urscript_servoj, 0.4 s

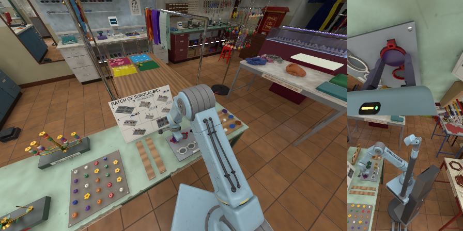R joints -40 48 -4 103 -3 34 70, 469 321 22, 0 1 -100, 72 69 0, 46. Torso joints 551. Base. Head 15 46. Camera 18 205 713, 67 18 -72, 26 -97 0
servoj([-0.7059, 0.8424, -0.0619, 1.7910, -0.0442, 0.5884, 1.2285])
rq_move(92)
set_torso([0.551])
set_base([0.000, 0.000, 0.0000])
set_head([0.2584, 0.8019])

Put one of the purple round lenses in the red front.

servoj([-0.7055, 0.8414, -0.0618, 1.7935, -0.0436, 0.5865, 1.2284])
rq_move(39)
set_base([0.000, 0.000, -0.0002])
set_head([0.2556, 0.8021])
